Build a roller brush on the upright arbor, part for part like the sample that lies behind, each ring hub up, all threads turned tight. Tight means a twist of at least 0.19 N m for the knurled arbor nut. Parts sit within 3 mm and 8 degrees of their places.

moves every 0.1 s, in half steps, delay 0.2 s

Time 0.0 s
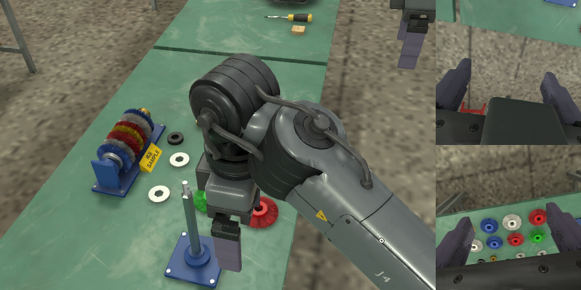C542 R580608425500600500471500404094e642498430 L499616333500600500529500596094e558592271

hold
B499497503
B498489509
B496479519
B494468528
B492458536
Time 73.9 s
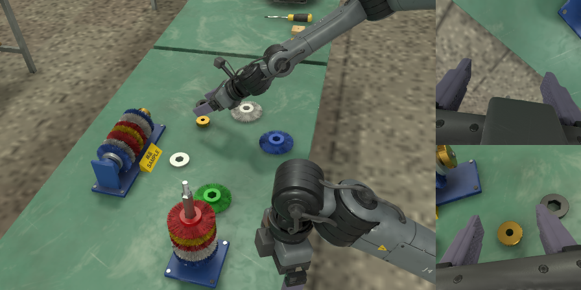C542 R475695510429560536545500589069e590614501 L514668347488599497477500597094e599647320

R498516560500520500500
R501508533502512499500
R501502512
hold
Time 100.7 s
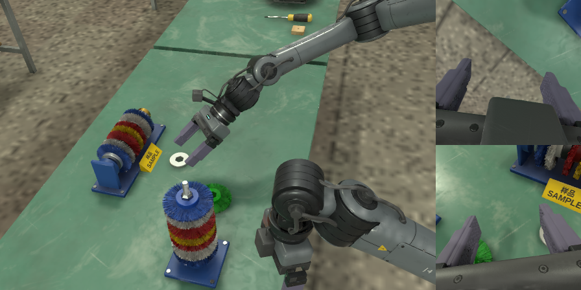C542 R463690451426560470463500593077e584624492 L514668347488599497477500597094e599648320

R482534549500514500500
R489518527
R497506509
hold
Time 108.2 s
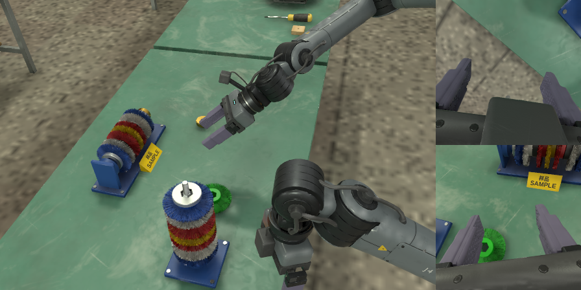C542 R479675452420560493492500600068e593612503 L514668347488599497477500597094e599647320

R489546604500528500495
R489548604502530499500
R491546603502530499500
R493546602500528500500
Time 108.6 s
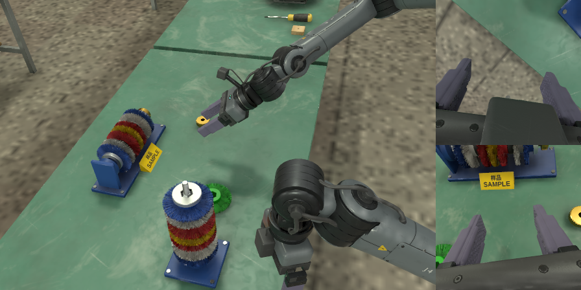C542 R477685475421560509512501599063e595614503 L514668347488599497477500597094e599647320

R491544599501526502500
R492538583500522500500
R494528562500518500500
R498514536
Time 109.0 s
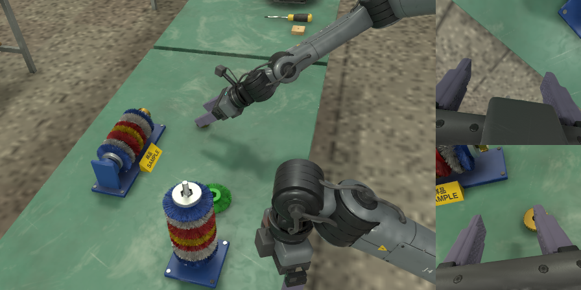C542 R475695498425560526533500594063e594620500 L514668347488599497477500597094e599647320

R501504512500504500500
hold
hold
hold
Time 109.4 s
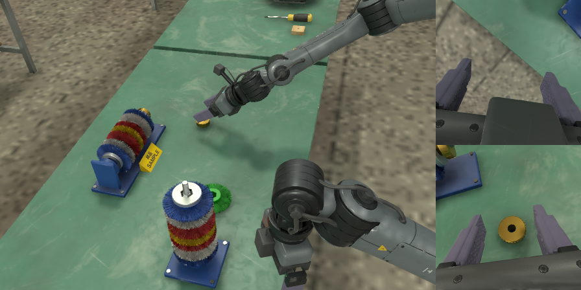C542 R474699506427560532541500591063e593622498 L514668347488599497477500597094e599647320

hold
R494518502
R489534502
R491538501
R494534502500500500471
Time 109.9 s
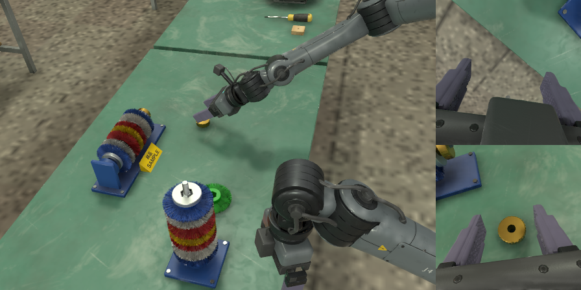C542 R474701507427560533541500591063e592623497 L514668347488599497477500597094e599647320

R497522502
R500512500
hold
hold
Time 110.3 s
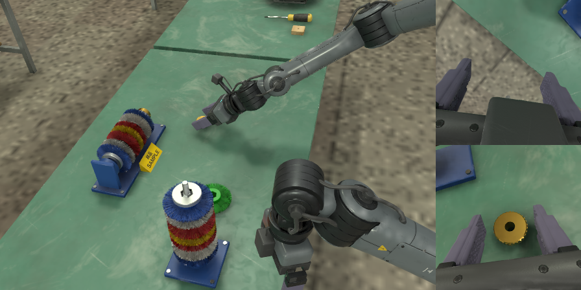C542 R472708507427560532541501591063e590628493 L514668347488599497477500597094e599647320

R500500500500500500478
hold
R500496500
R501476497
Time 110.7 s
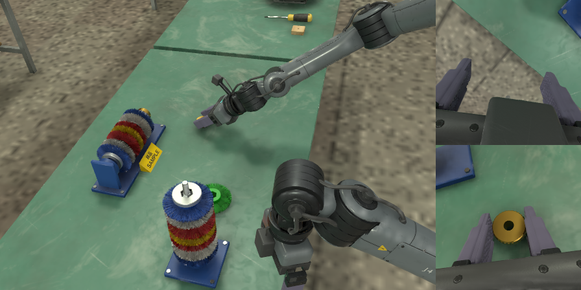C542 R472708507427560533541500591041e590628492 L514668347488599497477500597094e599647320

R499452491501498502500
R497436468500490500500
R497432439500482500500
R498434416500476500500e513468525
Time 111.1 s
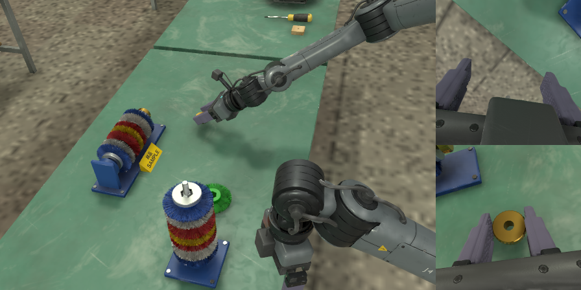C542 R472702505427560532540500592041e591625495 L514668347488599497477500597094e599647320

R497442405500472500500
R498444402500470500500
R495442401500470500500
R496442403500472500500
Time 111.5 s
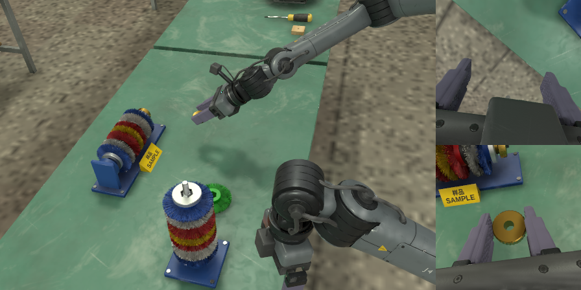C542 R472688486422560518522500598041e593618501 L514669347488599497477500597094e599648320

R498444402500472500500
R498444402500472500500
R496444403498472501500
R498442402498472501500
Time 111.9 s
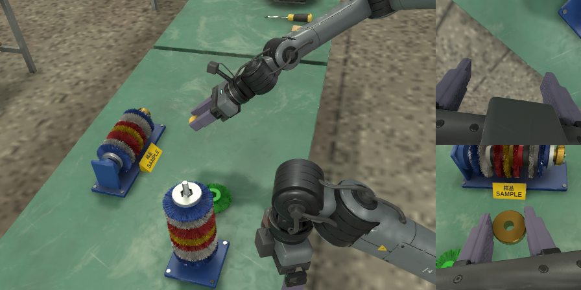C542 R472676465420560501501499600041e592613502 L514668347488599497477500597094e599648320

R499444403500472500500
R500444405500472500500
R499444403500470500500
R501444402500470500500
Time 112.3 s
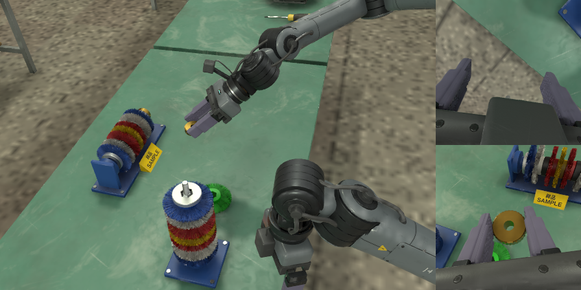C542 R471663444422560484480500598041e588613501 L514668347488599497477500597094e599648320

R501444402500472500500
R501444402500472500500
R501444402499472498500
R503446403499472498500
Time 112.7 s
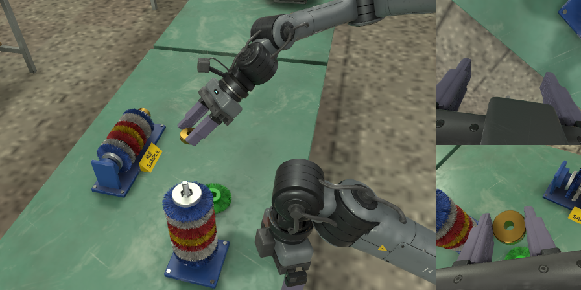C542 R472651422427560467459499591041e581615496 L514668347488599497477500597094e599648320

R502450401498472501500
R502466397498474501500
R501484400500478500500
R500494412500484500500
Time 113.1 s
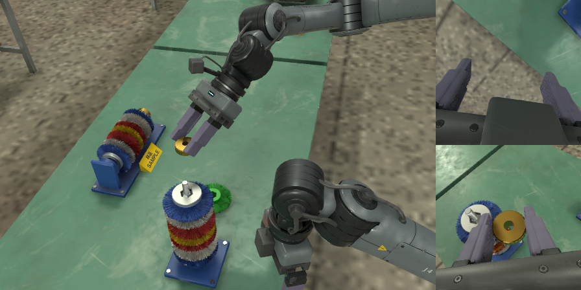C542 R472640400436560452441500580041e570617486 L514668347488599497477500597094e599648320

R501500434500488500500
R502502464
hold
hold
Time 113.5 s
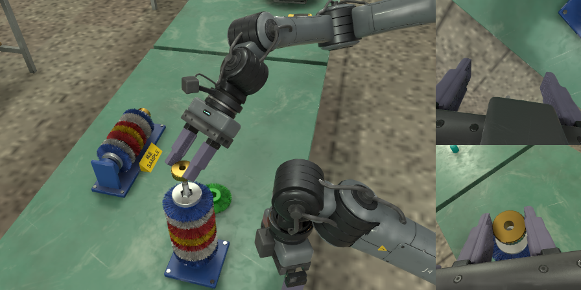C542 R472639383442560445432500573041e561619475 L514668347488599497477500597094e599648320

hold
R498510501
R498522501
R500528500
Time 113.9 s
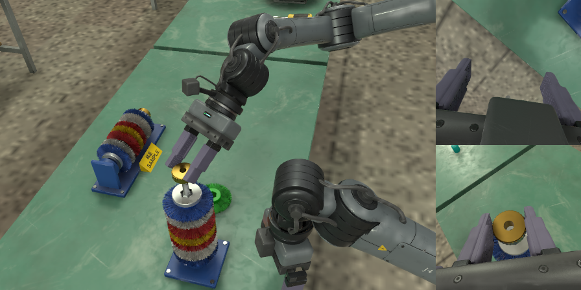C542 R472639383442560445432500573041e560619474 L514668347488599497477500597094e599648320

R500526500
R498524501
R500520500500500500517e509514499
R500514500
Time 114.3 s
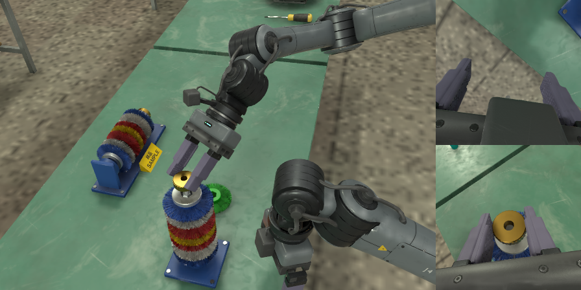C542 R472645383442560446432500573041e562621474 L514668347488599497477500597094e599648320

hold
hold
hold
hold
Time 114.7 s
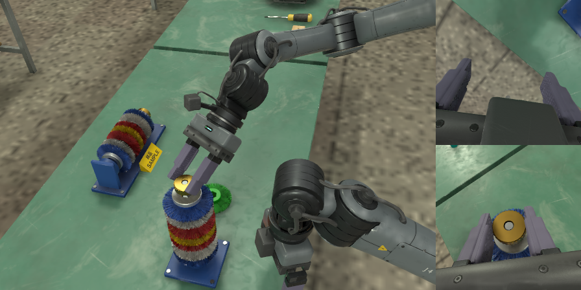C542 R472647383442560445432500573045e563623474 L514668347488599497477500597094e599647320

hold
hold
R500502500507494493500
R502504499516490484500
R500502500521488481500
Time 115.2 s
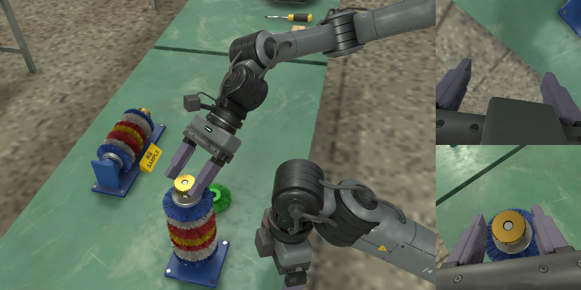C542 R472648383443561446431500573058e563623474 L514668347488599497477500597094e599648320

R502504499522486480500
R504506499524484479500
R504504499524484479500e451448451
R503502501525484480500e453436452
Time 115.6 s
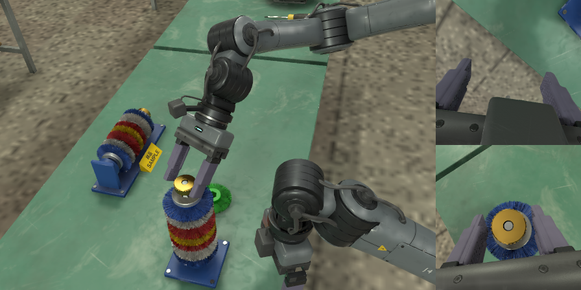C542 R473649383458576451424500565058e554616467 L514668347488599497477500597094e599648320

R502504503528486481500e458432449
R504504502528486481500e461430444
R504502499526484482500e466420443
R504502502527484483500e472412442
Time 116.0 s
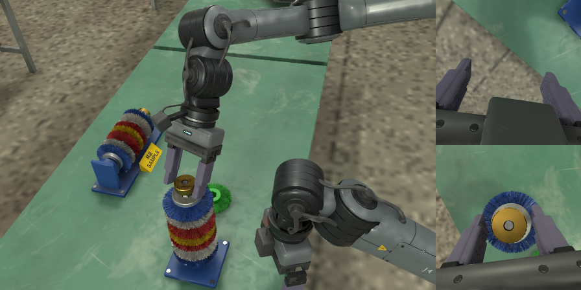C542 R473650383475590464417500556058e544604456 L514668347488599497477500597094e599648320

R501500504529486485500e476408429
R501502504529486485500e481414416
R502502506529486485500
R502502506527486486500
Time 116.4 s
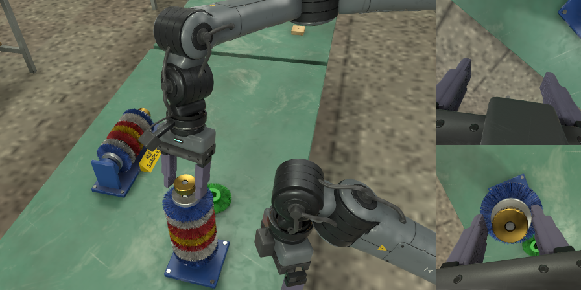C542 R474650383490598481411500546058e538585443 L514668347488599497477500597094e599647320

R501500504525484490500e507456401
R497496502515462497500e510456440
R498498504506436501500e507456483
R502502506503424501500
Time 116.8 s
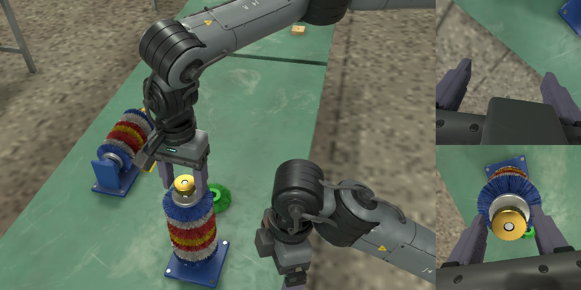C542 R474650384500600499406500533058e538573421 L514669347488599497477500597094e599648320

R503504505502428499476
R502502499500450500500
R501502497500474500500
hold
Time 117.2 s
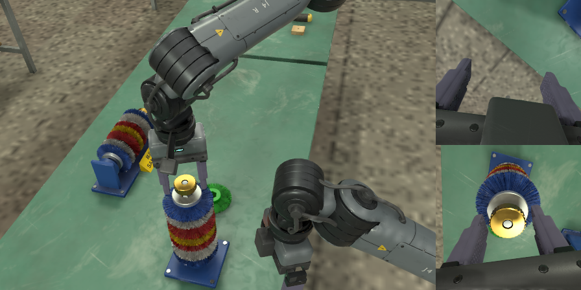C542 R474650385500600500402500481058e539566419 L514668347488599497477500597094e599648320

hold
hold
R498500501500500500490
hold
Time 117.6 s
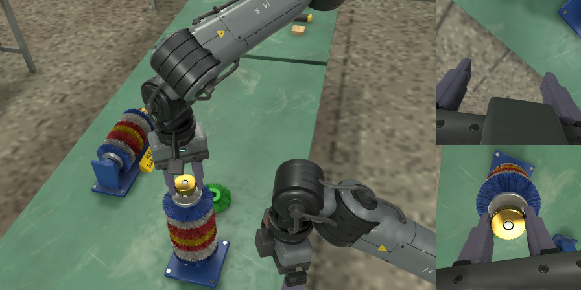C542 R474650384500600500403500475041e539565419 L514668347488599497477500597094e599648320

R498500501500508500500
R498500501500544500500
R498500501500582500500
R498500501500600500500e498508504
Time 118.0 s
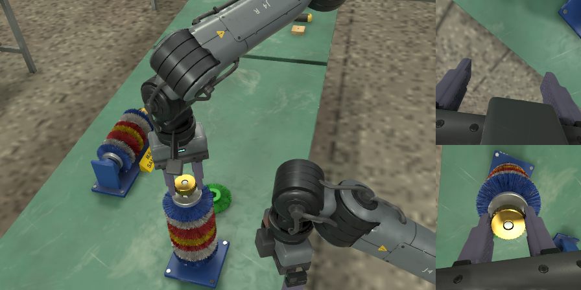C542 R474650384500600500402500481041e539565419 L514668347488599497477500597094e599648320

R498500501500604500500e499500503
R498500501500604500500e499500503
R498500501500604500500e499502503
R498500501500604500500e499502503
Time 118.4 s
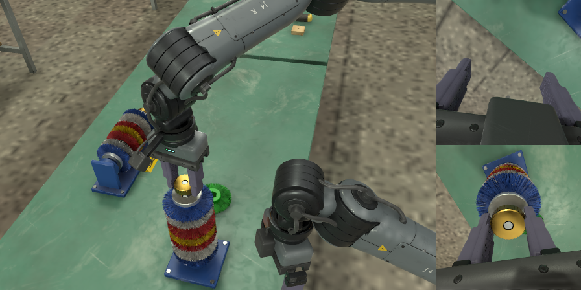C542 R474650384500600500415500552041e539567419 L514668347488599497477500597094e599647320

R498500501500604500500e501496504
R498500501500604500500
R500500500500604500500e499502503
R500500500500604500500e499498503
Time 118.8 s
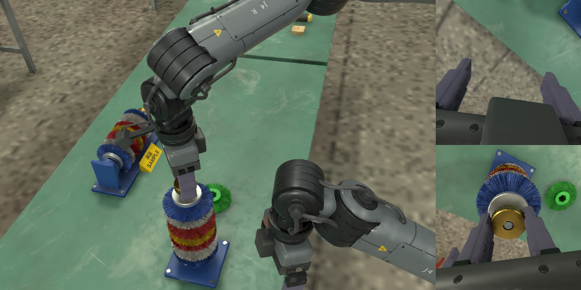C542 R474650384500600500477500597041e539567419 L514669347488599497477500597094e599648320

R500500500500604500500e499498503
R498500501500604500500e500500500
R498502501500604500500e500502500
R500502500500604500500e500500500
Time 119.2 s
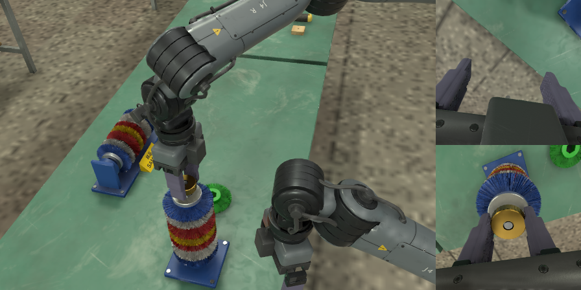C542 R474650384500600500552500585041e538567419 L514668347488599497477500597094e599647320

R500502500500604500500e500500500
R500502500500604500500e501500497
R500502500500604500500
R500502500500604500500e499506496
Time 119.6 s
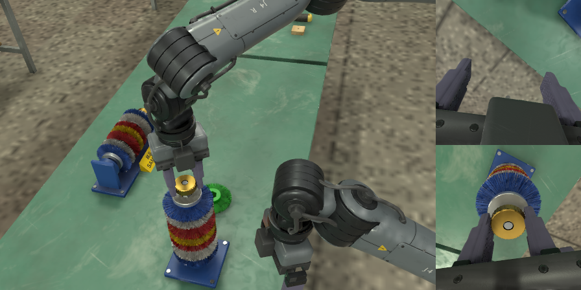C542 R474650384500600500597500523041e538567419 L514668347488599497477500597094e599647320

R498502501500604500500e501498497
R498502501500604500500e501498497
R498502501500604500500e501500497
R500502500500604500500e501500497
